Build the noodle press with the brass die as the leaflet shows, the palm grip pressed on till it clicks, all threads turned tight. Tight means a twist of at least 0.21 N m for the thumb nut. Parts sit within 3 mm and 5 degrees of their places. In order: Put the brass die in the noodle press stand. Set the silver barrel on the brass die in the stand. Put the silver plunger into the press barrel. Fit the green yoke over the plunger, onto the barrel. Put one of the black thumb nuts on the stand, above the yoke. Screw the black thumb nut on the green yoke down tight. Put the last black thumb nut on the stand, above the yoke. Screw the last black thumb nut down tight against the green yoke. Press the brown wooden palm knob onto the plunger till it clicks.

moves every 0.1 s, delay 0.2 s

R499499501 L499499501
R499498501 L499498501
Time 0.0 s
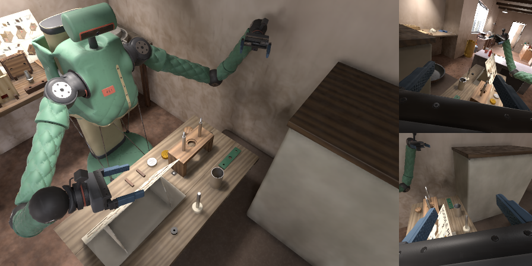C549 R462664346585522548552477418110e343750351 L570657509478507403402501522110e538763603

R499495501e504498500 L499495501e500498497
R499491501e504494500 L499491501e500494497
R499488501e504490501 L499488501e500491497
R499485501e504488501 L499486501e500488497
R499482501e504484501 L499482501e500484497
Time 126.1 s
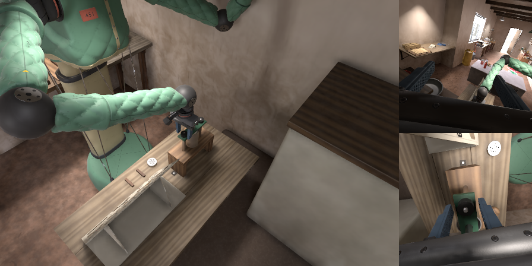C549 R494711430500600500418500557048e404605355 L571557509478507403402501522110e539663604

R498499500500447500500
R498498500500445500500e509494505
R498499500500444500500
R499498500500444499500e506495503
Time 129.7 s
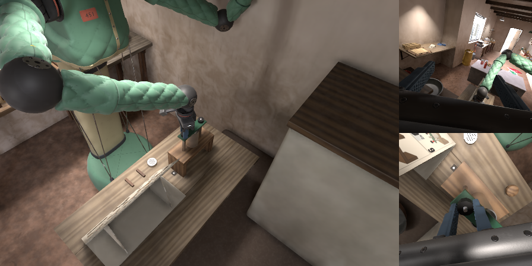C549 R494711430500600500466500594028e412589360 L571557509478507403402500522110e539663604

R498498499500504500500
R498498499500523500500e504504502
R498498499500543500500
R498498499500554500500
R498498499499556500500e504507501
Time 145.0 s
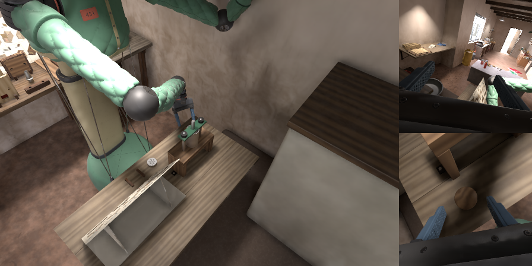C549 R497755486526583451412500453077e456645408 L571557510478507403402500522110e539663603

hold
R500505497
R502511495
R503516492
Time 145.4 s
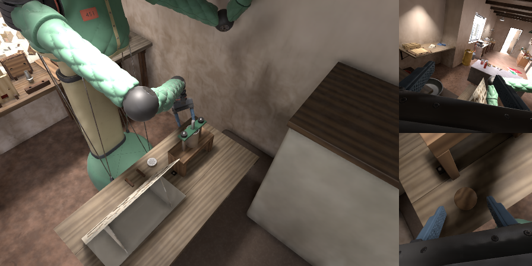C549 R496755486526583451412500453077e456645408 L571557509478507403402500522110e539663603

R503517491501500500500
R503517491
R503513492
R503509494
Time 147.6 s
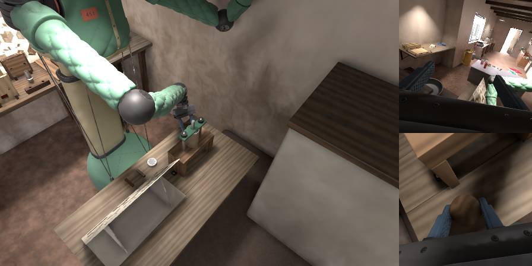C549 R499757478528583453414501450050e453643402 L571557509478507403402500522110e539663603

R494448478499486500500e488451472
R494449478500487501500e484450471
R494448478500487500500e481447471
R494449478500487500500e478448473 Le500501497
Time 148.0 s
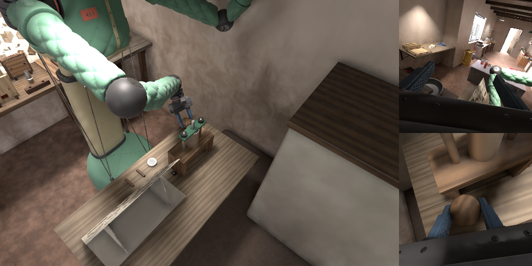C549 R497736469537583458425500434050e449622390 L571557509478507403402501522110e539663603

R494449477500486500500e473448473
R493448476500486500500e469447474
R492449476500486500500e465448475
R493453477500487500500e463453477
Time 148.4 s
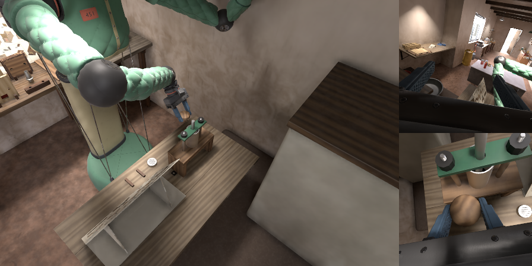C549 R495715460544583467440500420050e439599378 L571557509478507403402500522110e539663603

R495457476500487500500e461457479
R498468478500489500500e467467484
R504479482500493500500e475485486
R508493488500496500500e486507490
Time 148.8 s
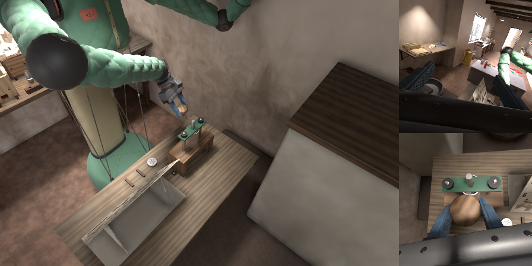C549 R492695450550583476457500410050e423578369 L571557509478507403402501522110e539663604

R510502492e494519492
R507504495e499518496
R503501498e501510498
Re501506499
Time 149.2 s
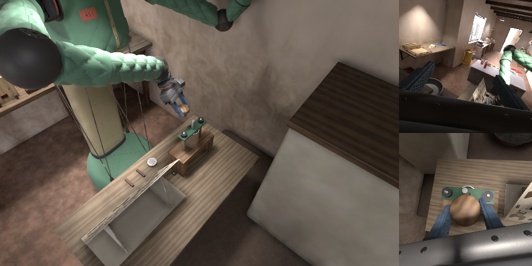C549 R495691445551583480463500407050e414577364 L571557509478507403402500522110e539663604

hold
hold
hold
R507500497
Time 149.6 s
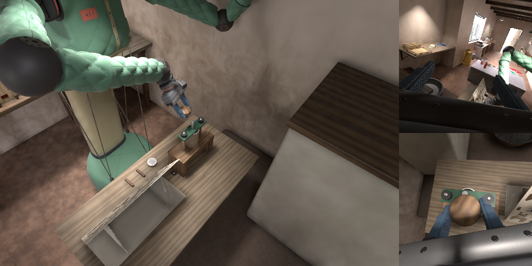C549 R496692444552583480463500407050e414579363 L571557509478507403402500522110e539663604

R515501494
R519502492e508501505
R518503492e509501506
R513504495500500500500
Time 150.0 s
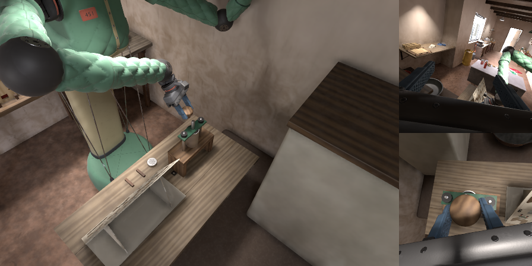C549 R500692443552583480463500407050e414580363 L571557509478507403402501522110e539663604

R505505497
R500505499
R498506499
R498507500
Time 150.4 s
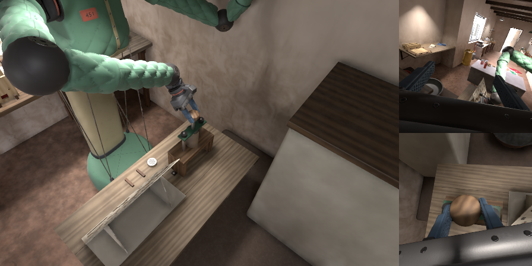C549 R506695440551583480463500407050e416580364 L571557509478507403402500522110e539663604

R498508500
R498508500
R498506500e506506503
R498503500
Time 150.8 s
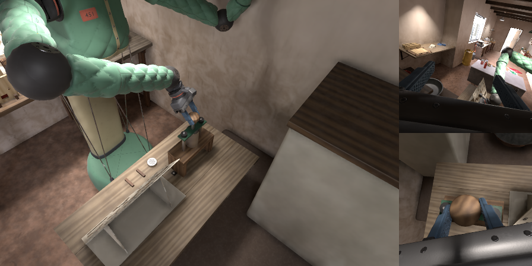C549 R506698440551583480463500407050e417583364 L571557509478507403402501522110e539663604

hold
hold
hold
R499502500
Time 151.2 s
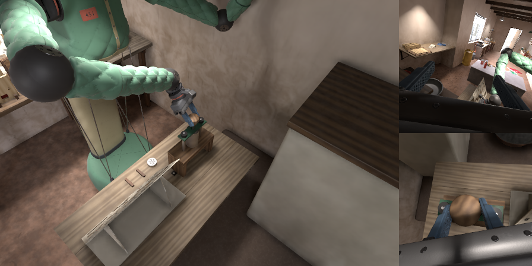C549 R506700440552583480463500407050e418584364 L571557509478507403402500522110e539663604

R499504500
R499506500
R499507499
R498508500
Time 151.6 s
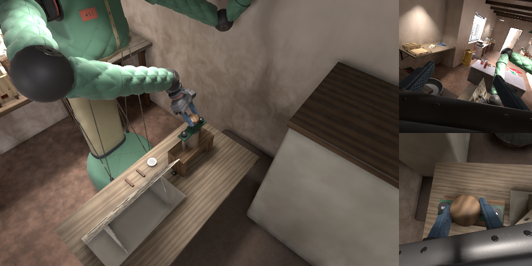C549 R506700440552583479463500407050e418585364 L571557509478507403402501522110e539663604

R498509500
hold
hold
R498506500
R498504500
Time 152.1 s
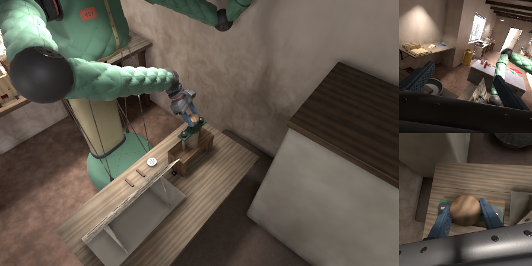C549 R506700440553582479463500407050e418586364 L571557509478507403402501522110e539663603

R498502500
R498500500e505499504
hold
hold
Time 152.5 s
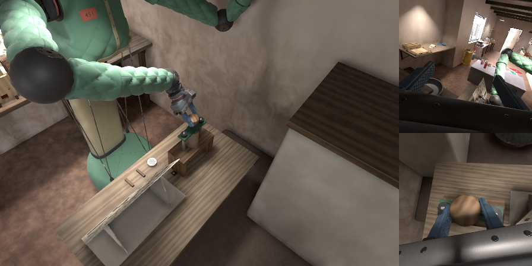C549 R506700440552583479463500407050e417585364 L571557509478507403402500522110e539663603

R498500500500500500511
hold
hold
hold
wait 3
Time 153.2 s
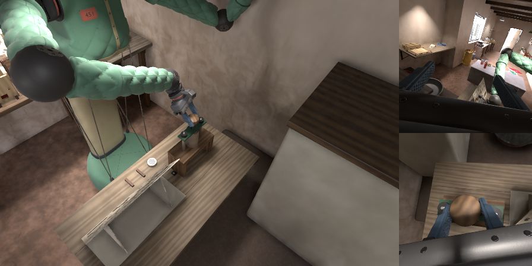C549 R506700440552583479463500407050e418584364 L571557509478507403402500522110e539663604

hold
hold
hold
R494489502
R488479504500500500507
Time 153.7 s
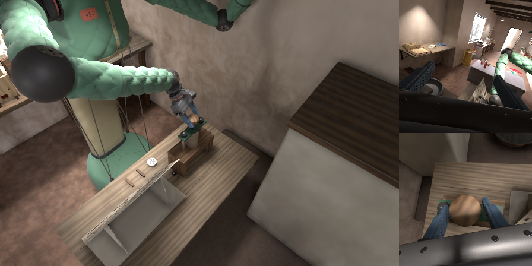C549 R506700440551583479463500407061e418585364 L571557509478507403402500522110e539663604

R478469507e491480498
R469466510500500500520e488477497
R462468514e488480497
R459476515500500500506e489488496
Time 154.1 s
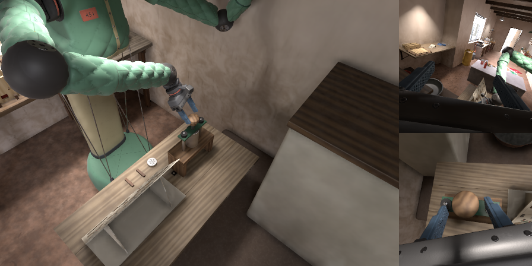C549 R501693442551583480463500407068e415580363 L571557509478507403402500522110e539663604

R467484512e493492497
R478491508e497496499
R490496503
R496498501
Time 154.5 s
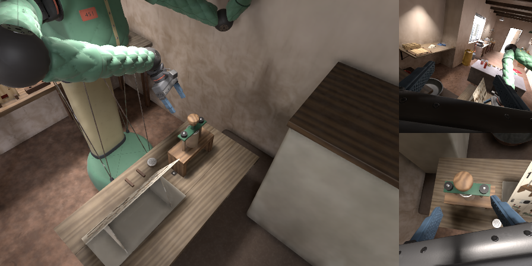C549 R486683448552583480463500407091e410573362 L570557510478507403402501522110e539663604

hold
hold
hold
hold
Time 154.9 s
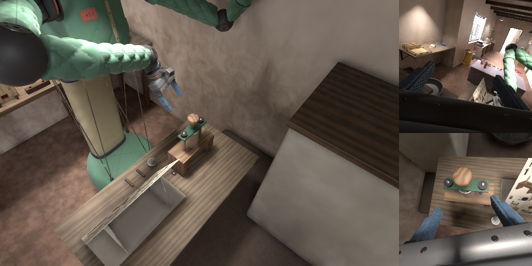C549 R484682449552583480463500407091e409572362 L571557509478507403402500522110e539663603

hold
hold
hold
R498499500
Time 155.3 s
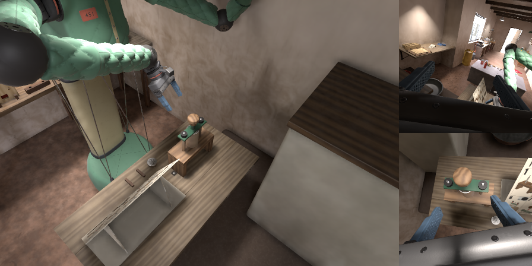C549 R484682449552583480463500407091e409572362 L571557509478507403402501522110e539663603

hold
hold
hold
hold
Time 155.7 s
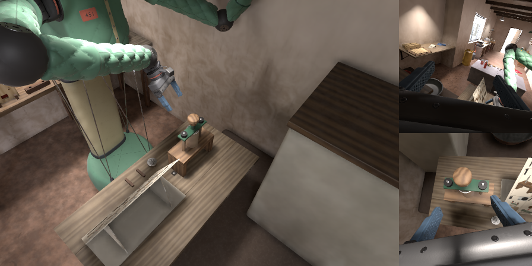C549 R484682449552583480463500407091e409572362 L571557509478507403402500522110e539663604

hold
hold
hold
hold
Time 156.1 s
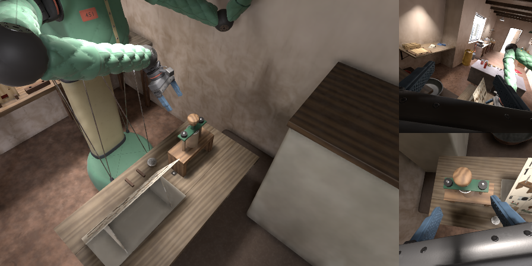C549 R484682449552583480463500407091e409572362 L571557509478507403402500522110e539663604

done
